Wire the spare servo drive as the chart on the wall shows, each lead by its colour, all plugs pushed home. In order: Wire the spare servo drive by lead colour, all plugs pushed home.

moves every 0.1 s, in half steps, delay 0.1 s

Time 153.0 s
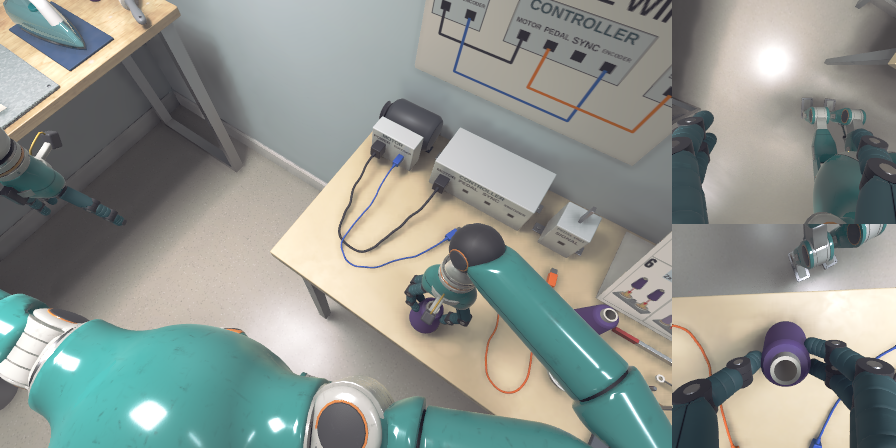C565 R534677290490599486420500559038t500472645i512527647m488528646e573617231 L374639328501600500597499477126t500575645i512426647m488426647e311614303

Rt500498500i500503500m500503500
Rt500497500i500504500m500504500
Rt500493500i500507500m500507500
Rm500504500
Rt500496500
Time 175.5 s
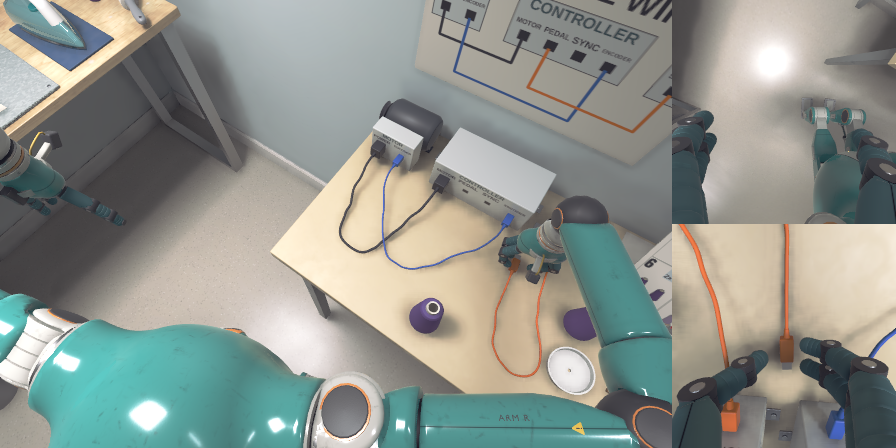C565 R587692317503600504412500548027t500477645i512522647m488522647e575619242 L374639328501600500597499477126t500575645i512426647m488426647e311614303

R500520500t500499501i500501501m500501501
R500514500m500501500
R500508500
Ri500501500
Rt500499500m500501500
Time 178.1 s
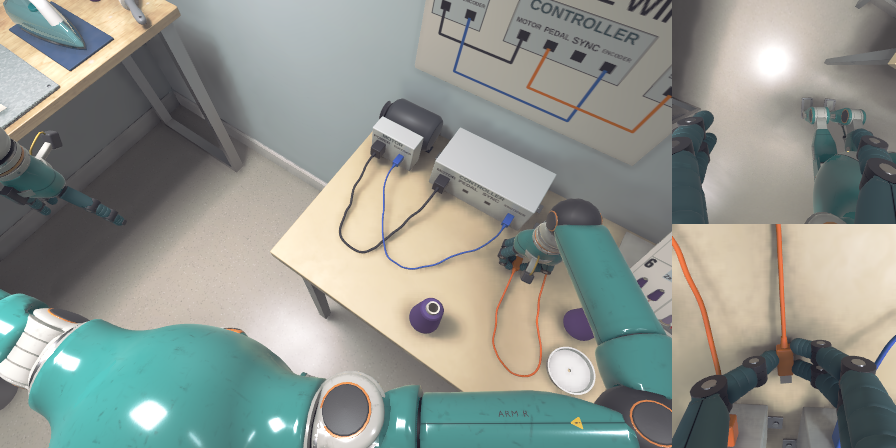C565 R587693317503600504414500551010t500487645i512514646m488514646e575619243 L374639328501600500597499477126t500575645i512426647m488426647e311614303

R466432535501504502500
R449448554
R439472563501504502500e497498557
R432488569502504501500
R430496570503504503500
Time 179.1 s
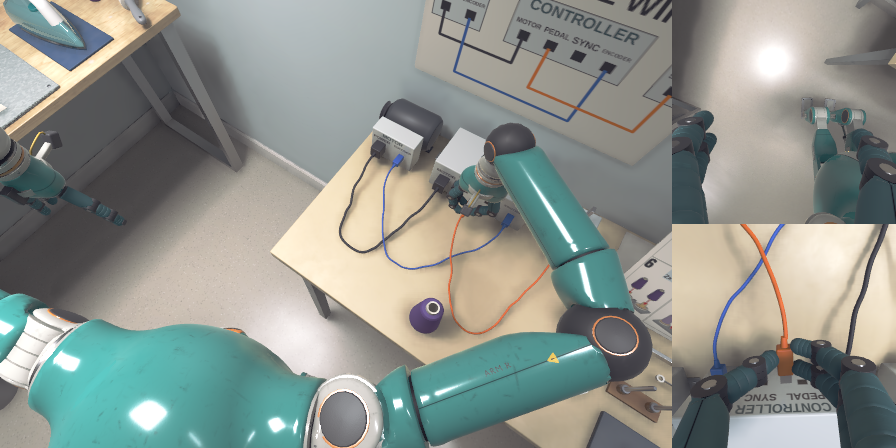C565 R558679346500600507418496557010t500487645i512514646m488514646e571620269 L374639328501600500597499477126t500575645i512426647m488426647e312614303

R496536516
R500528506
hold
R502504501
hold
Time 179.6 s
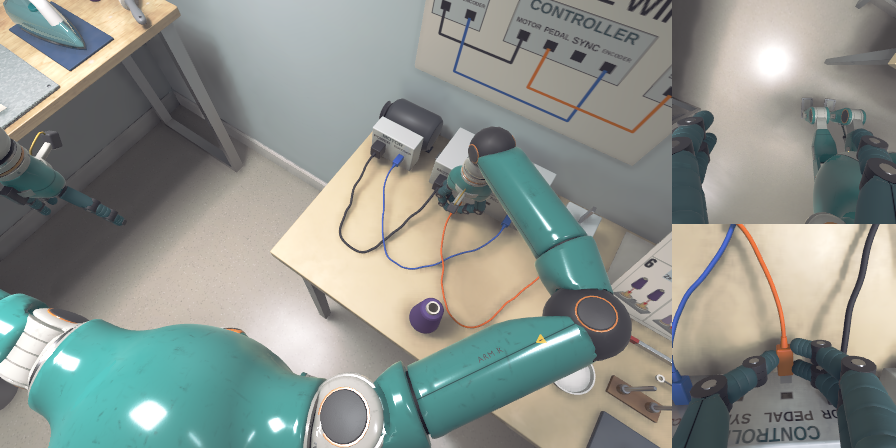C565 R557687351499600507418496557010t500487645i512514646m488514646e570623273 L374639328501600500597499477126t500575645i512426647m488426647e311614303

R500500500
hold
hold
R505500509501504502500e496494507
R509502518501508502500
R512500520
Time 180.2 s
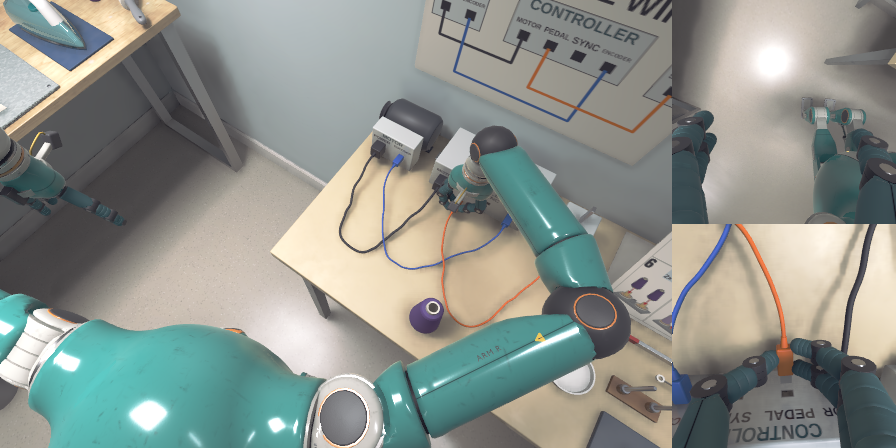C565 R557687352499600507419495559010t500487645i512514646m488514646e570623274 L374639328501600500597499477126t500575645i512426647m488426647e311614303

R511500516
R510500512
R507500509
R507500509
R507500509
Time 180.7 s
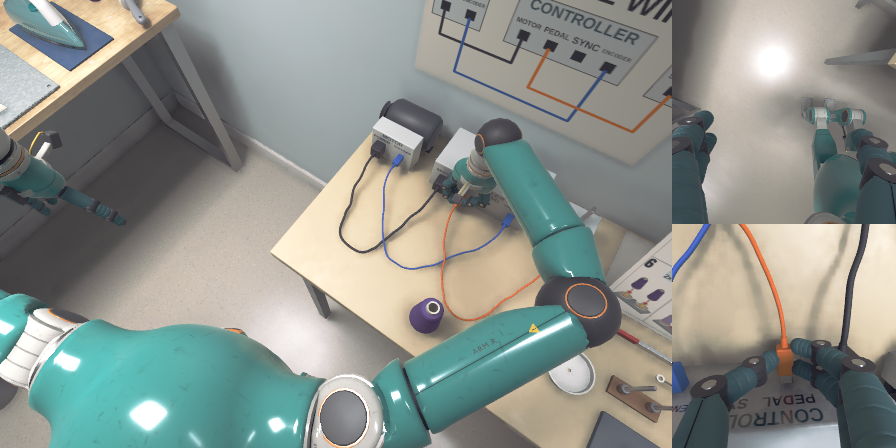C565 R560688355499600507420495560010t500487645i512514646m488514646e569623277 L374639328501600500597499477126t500575645i512426647m488426647e312614303

hold
hold
hold
R507500509
R510500512
R510500514
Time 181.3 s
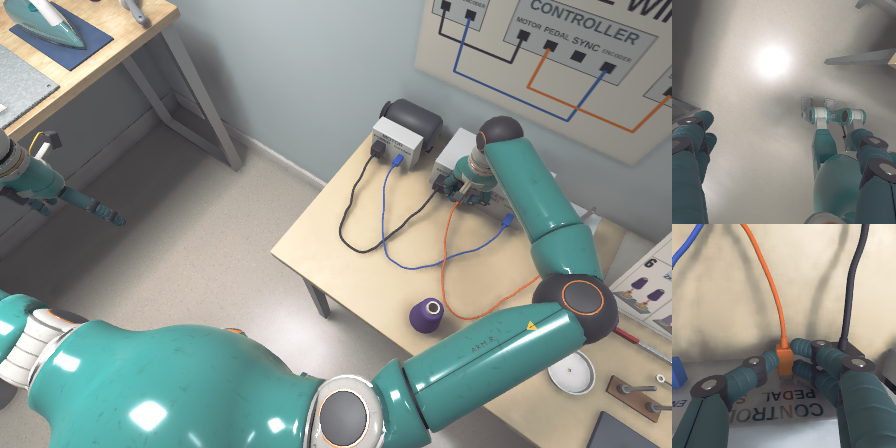C565 R561688357499600507420495560010t500487645i512514646m488514646e568624278 L374639328501600500597499477126t500575645i512426647m488426647e311614303

R513500515
R515500517
R516502518
R513500515
R512500513
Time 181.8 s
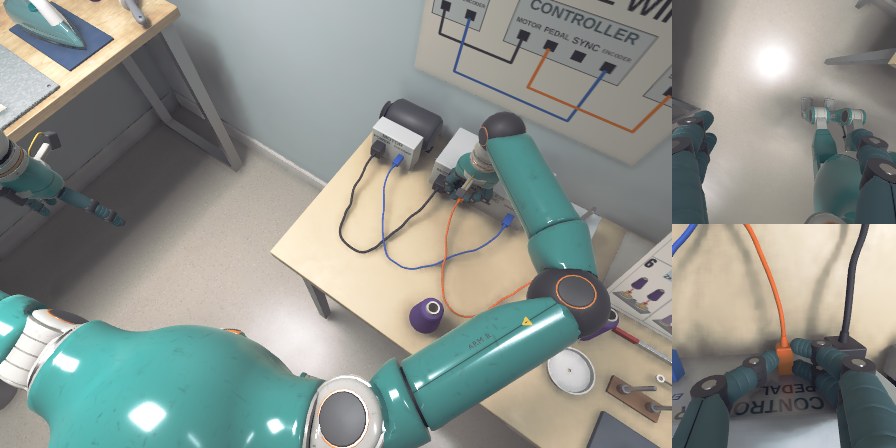C565 R562687358498600506420495560010t500487645i512514646m488514646e567624280 L374639328501600501597499477126t500575645i512426647m488426647e311614303

R507500509
R502500501
R499500498
R499500498
R499500498
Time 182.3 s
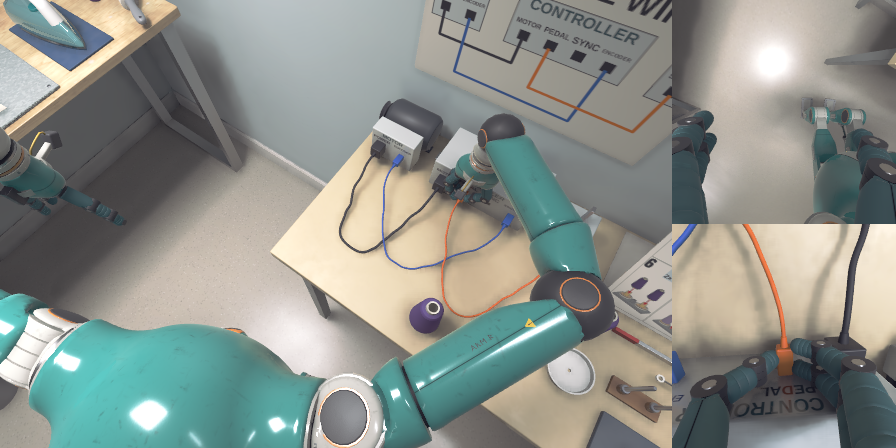C565 R561688358499600507420495560010t500487645i512514646m488514646e568624279 L374639328501600500597499477126t500575645i512426647m488426647e312614303

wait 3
Rt500518491i500485494m500486494
Rt500506497i500495498m500495498
R500500500t500499500i500501500m500501500
Rt500498500i500502500m500502500
Rt500497500i500503500m500503500
Rt500496500i500504500m500504500
hold
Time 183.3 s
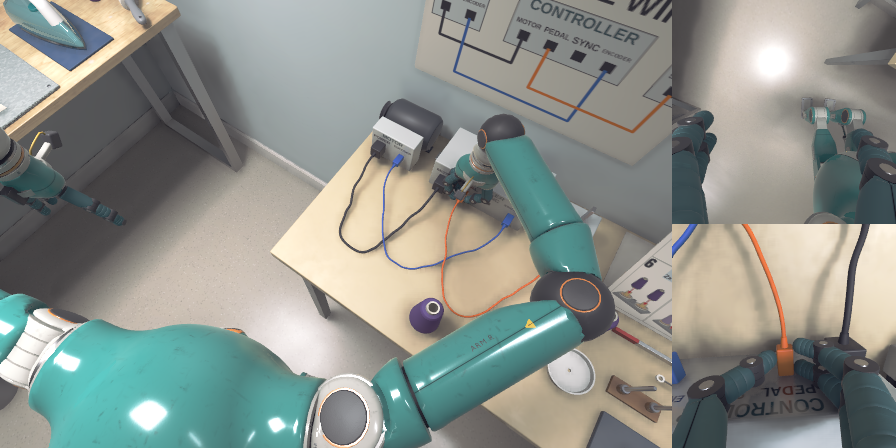C565 R561688358499600507420495560015t500484645i512517647m488517646e568624279 L374639328501600500597499477126t500575645i512426647m488426647e312614303

Rt500497500m500502500
Rt500498500
R500498500t500498500
R499494498t500495500i500504500m500504500
R499480498t500487501i500512500m500512500
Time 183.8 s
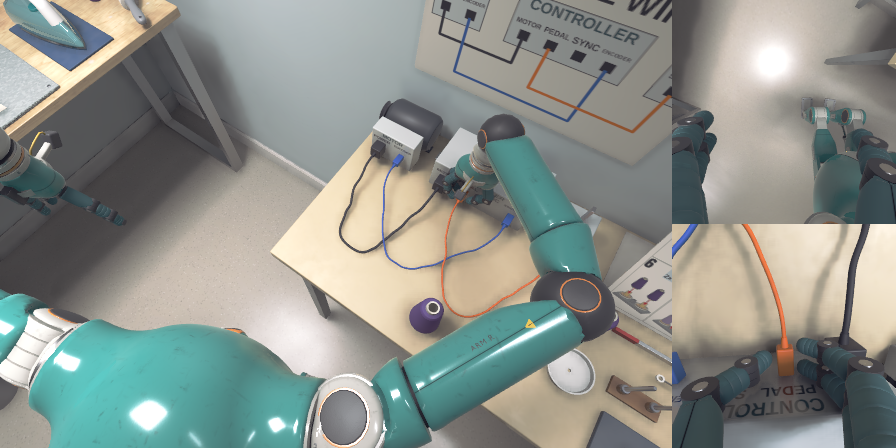C565 R561687357499600507420495560023t500480645i512520647m488520647e568624279 L374639328501600500597499477126t500575645i512426647m488426647e312614303

R498462499t500481501i500519500m500519500
R496436495498500501500
R492418488496500501500
R484416467494500502500e499466484
R476428444492500502500i500501500m500501500e506466463
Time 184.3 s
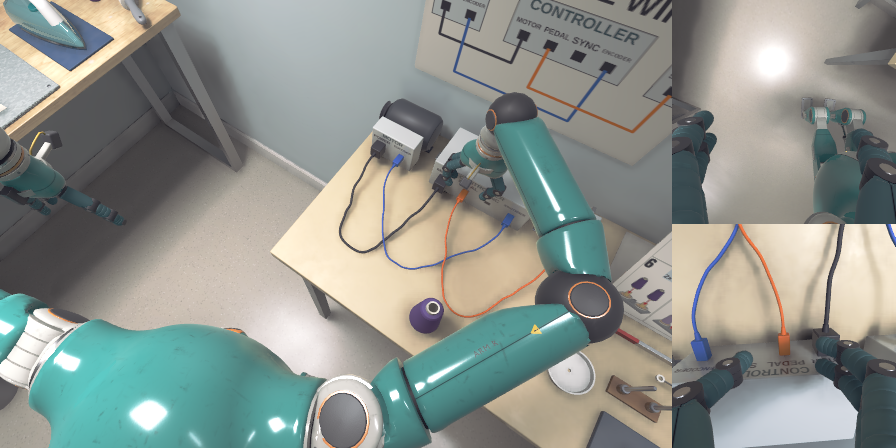C565 R560672355498600506420495560061t500461646i512538647m488538647e568620278 L374639328501600500597499477126t500575645i512426647m488426647e312614303

R470456423493500504500
R464482410491500505500
R462496405489500505500
R462500403489500505500
R462502403491500505500
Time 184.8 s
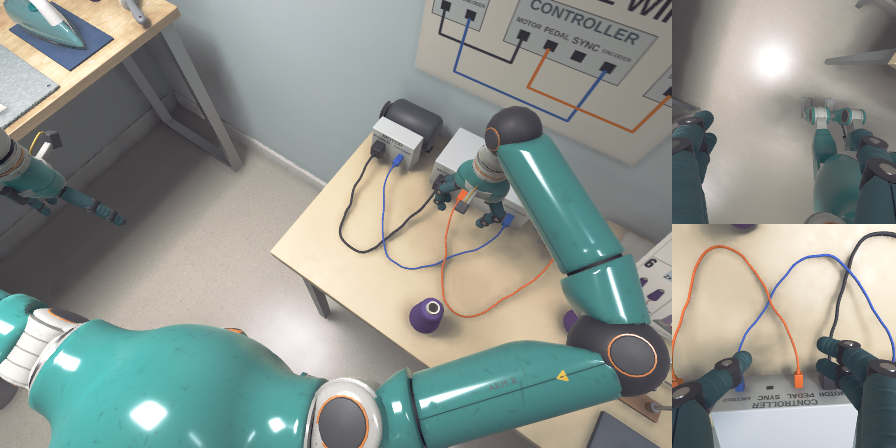C565 R551664332495600499420497560062t500460646i512539647m488539647e571615263 L374639328501600500597499477126t500575645i512426647m488426647e312614303

R462500403491498505500
R462500403489498505500
R461500405489500505500
R462500409491500505500
R465502412491500505500
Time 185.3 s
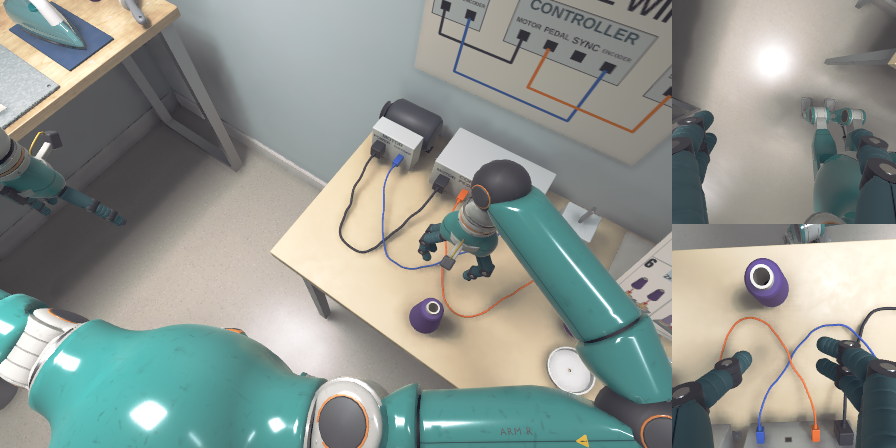C565 R542664309492599491420499560062t500460646i512539647m488539647e574615245 L374639328501600500597499477126t500575645i512426647m488426647e312614303

R470504423493500504500
R476508438495500504500
R485512461495500504500
R490516480
R495512491
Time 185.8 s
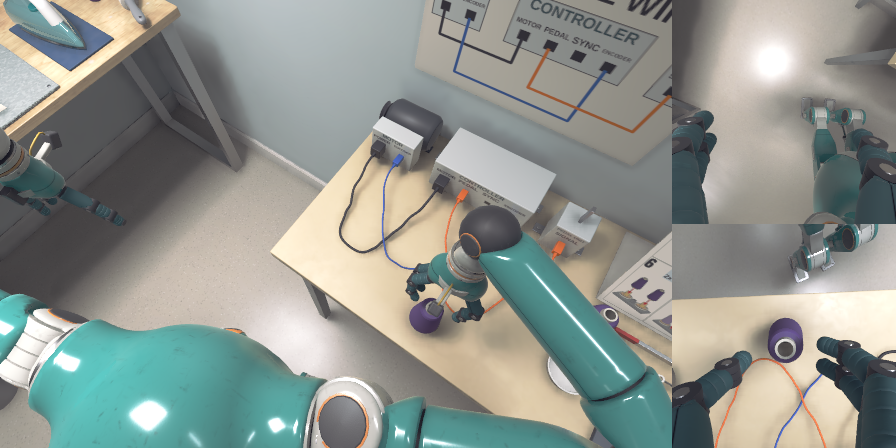C565 R534666290490598486420500560062t500460646i512539647m488539647e572615231 L374639328501600500597499477126t500575645i512426647m488426647e312614303

hold
hold
hold
hold
R501516502t500503500i500497500m500497500
R501534502t500507499i500495500m500495500
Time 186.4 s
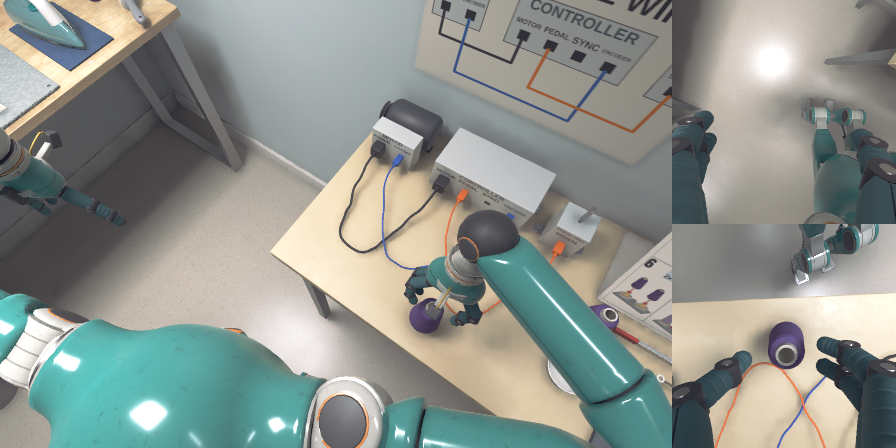C565 R534667289489598486420500560061t500460646i512539647m488539647e572615230 L374639328501600500597499477126t500575645i512426647m488426647e312614303

R501540502t500503500i500497500m500497500
R500538500502500499500t500509498i500493499m500493499
R500530500t500499500i500500499m500501500
R500520500i500501500m500501500
R500510500
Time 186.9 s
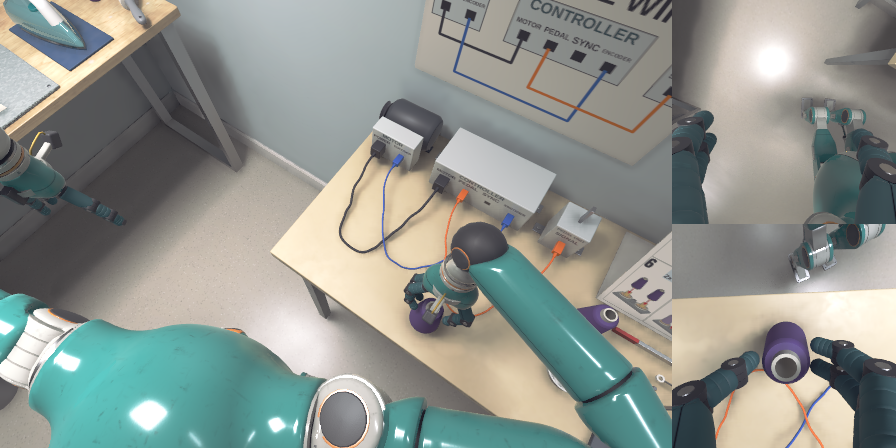C565 R534677289490598486420500560050t500467645i512533646m488534646e572615230 L374639328501600500597499477126t500575645i512426647m488426647e312614303

R500504500
Rt500499500
hold
Rt500504500i500496500m500496500
Rt500505500i500495500m500495500
Rt500505500i500495500
Rt500505500i500495500m500495500
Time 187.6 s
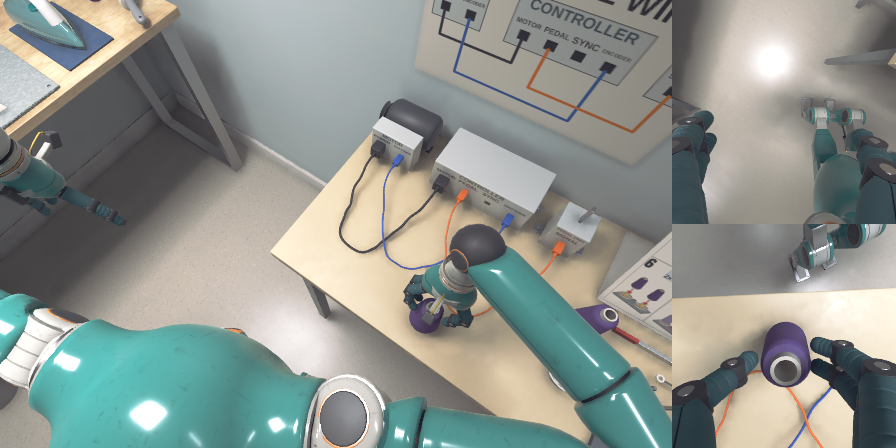C565 R534677289490599486420500560047t500467646i512532647m488532646e572615230 L374639328501600500597499477126t500575645i512426647m488426647e312614303

Rt500505500i500495500m500495500
Rt500505500i500495500m500495500
Rt500500499i500495500m500501500
Rt500504499i500497499m500497499
Rt500510497i500494498m500492498
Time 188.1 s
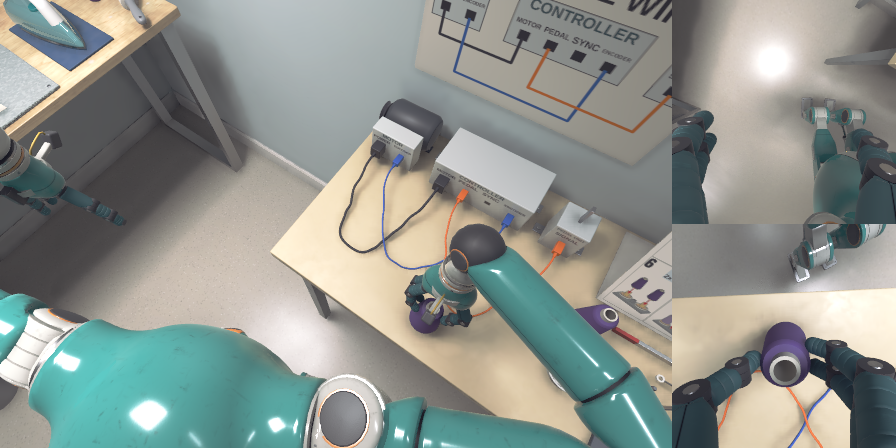C565 R534677289490599486420500560041t500470646i512527647m488530647e572615230 L374639328501600500597499477126t500575645i512426647m488426647e312614303

Rt500517495i500490497m500488497
Ri500489497m500488497
hold
Rm500487497
Ri500489497
hold
R500496500
R500484500e502508501
R501466502
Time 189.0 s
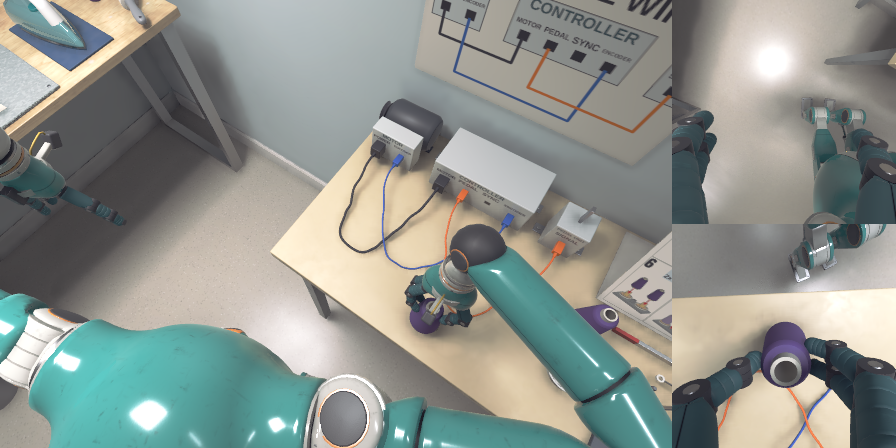C565 R534677289490599486420500560038t500472645i512527646m488529646e572615230 L374639328501600500597499477126t500575645i512426647m488426647e312614303

R505446509
R511438518
R529450542
R543472565
R549490576
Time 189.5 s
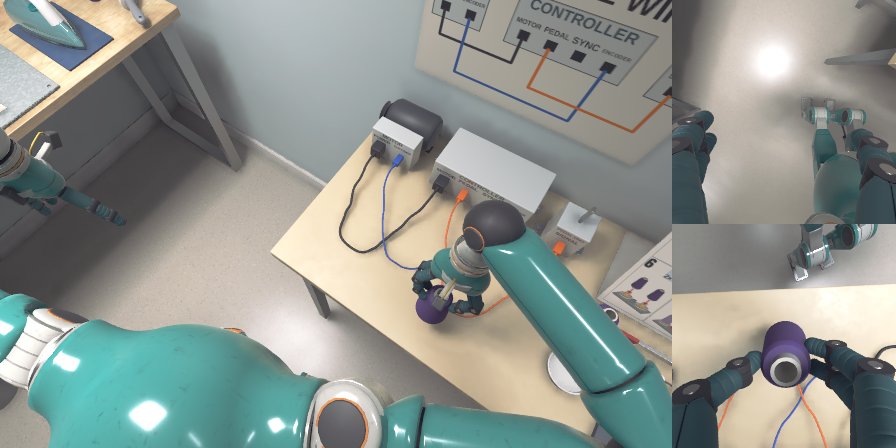C565 R537665294490599487420500560038t500472645i512527646m488529646e573615234 L374639328501600500597499477126t500575645i512426647m488426647e311614303

R552498579
R552500579
R553500578
R552500579
R552500579
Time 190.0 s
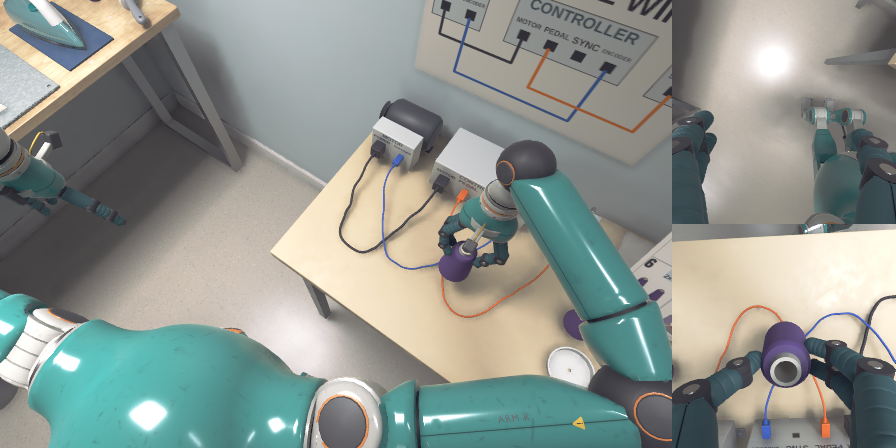C565 R551663315489598486420500560038t500472645i512527646m488529646e573615251 L374639328501600500597499477126t500575645i512426647m488426647e311614303

R551502577e488502568
R550508573e485500565
R539524557
R529544542
R514550521
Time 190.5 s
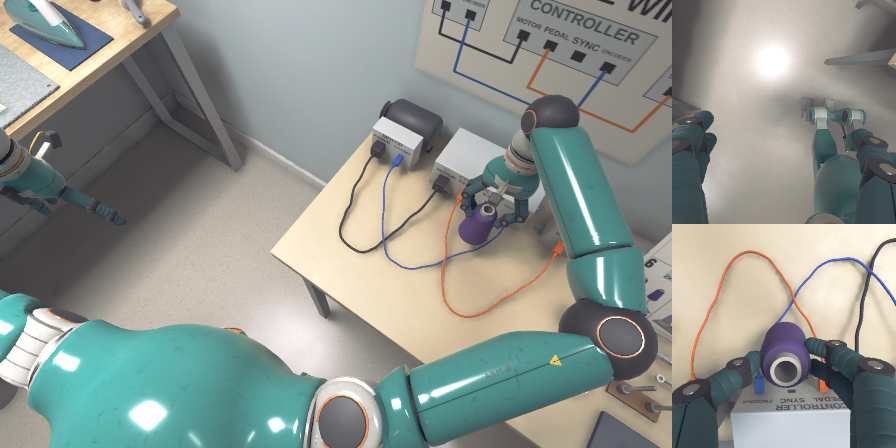C565 R564666334489598486420500560038t500472645i512527646m488529646e570616269 L374639328501600501597499477126t500575645i512426647m488426647e311614303

R504546507
R500534500
R500524500
R500514500
R500508500
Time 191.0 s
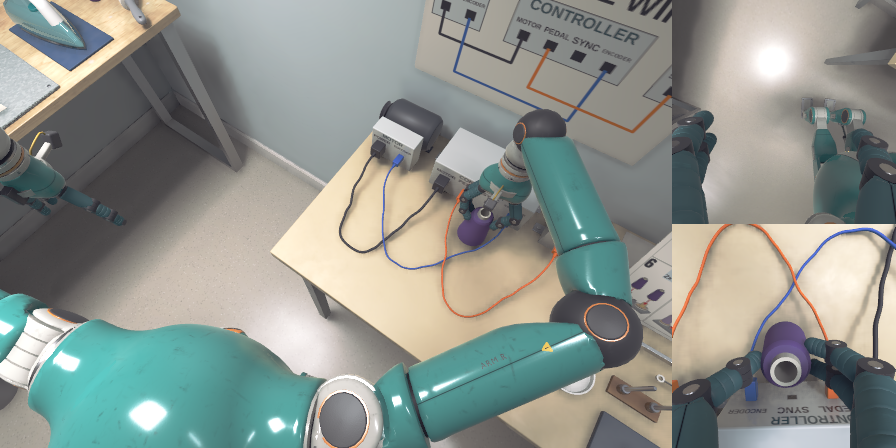C565 R566677337490598486420500560038t500472645i512527646m488529646e570620271 L374639328501600500597499477126t500575645i512426647m488426647e311614303

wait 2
R500502500
hold
Rt500511497i500492498m500491498
Rt500504499i500497499m500497499
Rt500499500i500501500m500501500
R500502500t500498500i500502500m500502500
Rt500497500i500503500m500503500
Rt500496500i500504500m500504500
Rt500494500i500506500m500505500
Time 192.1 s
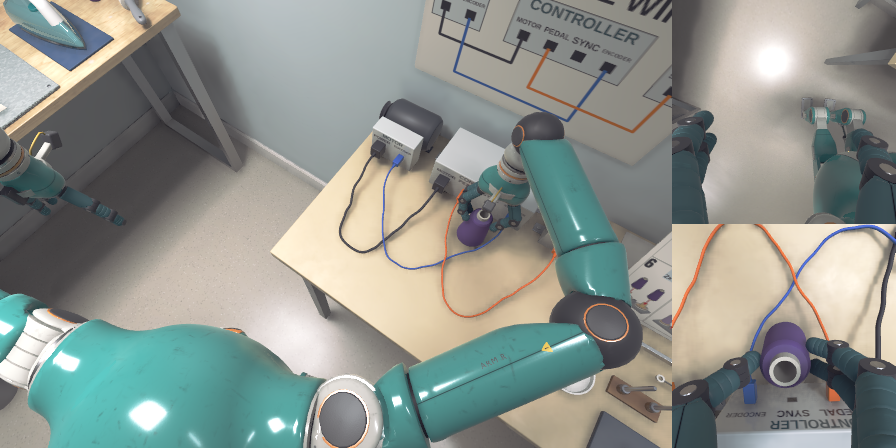C565 R566678337490599486420500560043t500469645i512529646m488531646e571620271 L374639328501600500597499477126t500575645i512426647m488426647e311614303

Ri500505500
Ri500504500
hold
hold
hold
R500496500
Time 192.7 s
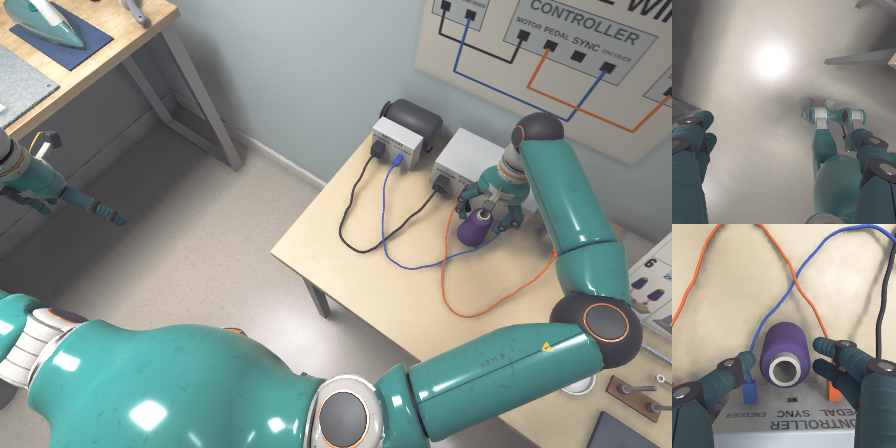C565 R566678337490599486420500560054t500464645i512535646m488535646e571620271 L374639328501600500597499477126t500575645i512426647m488426647e311614303

R500480500
R499460498
R493436490
R483420478
R467428455
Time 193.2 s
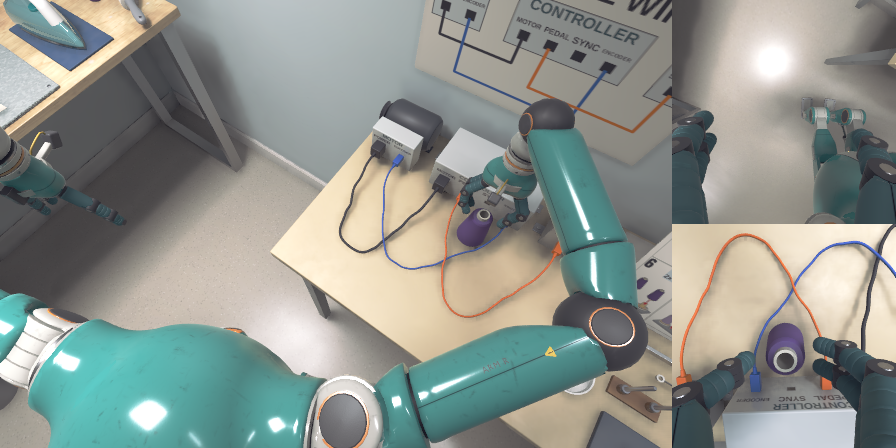C565 R564667336490599486420500560054t500464645i512535646m488535646e570618270 L374639328501600500597499477126t500575645i512426647m488426647e311614303

R450444435
R446454426
R448460427
R453466436498500501500
R460472447
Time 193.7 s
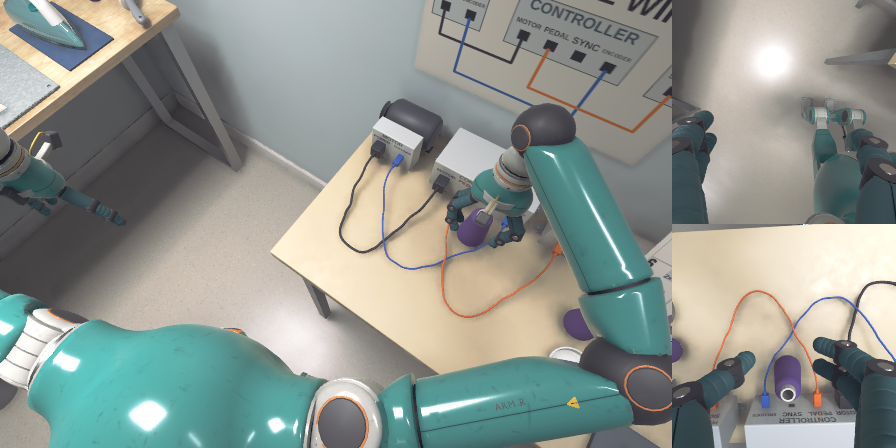C565 R552653318490599487420500560054t500464645i512535646m488535646e572614257 L374639328501600500597499477126t500575645i512426647m488426647e311614303

R471480465
R483486476
R492494488
hold
hold
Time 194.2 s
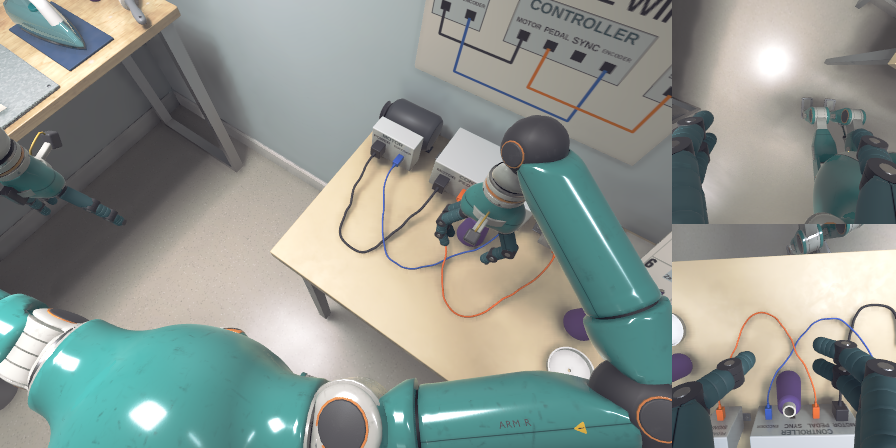C565 R546649311490599486420500560054t500464645i512535646m488535646e573613251 L374639328501600500597499477126t500575645i512426647m488426647e311614303

hold
hold
R498500501
hold
hold
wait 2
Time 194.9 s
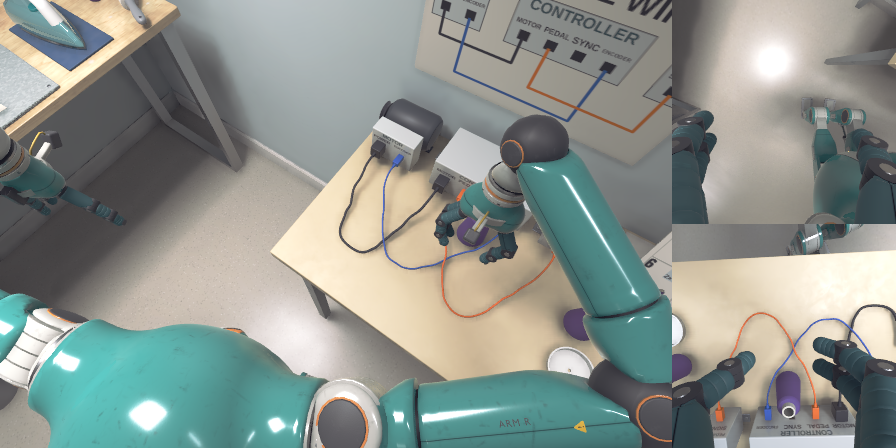C565 R546649311490598486420500560054t500464645i512535646m488535646e573613251 L374639328501600500597499477126t500575645i512426647m488426647e311614303

hold
hold
hold
hold
hold
